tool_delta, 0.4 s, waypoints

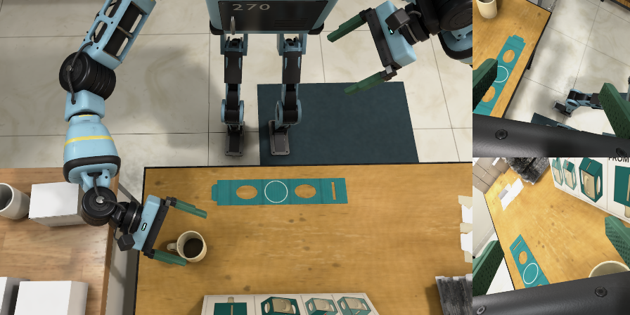R -111 857 135, 90 35 -26, -40 46 -79, 110. L 202 640 442, -73 68 -10, -20 -8 98, 110. Base. Camera 1819, -1 93 35, 100 1 0

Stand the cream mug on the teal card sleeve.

R452524486500466457500 L500500500 B500500500
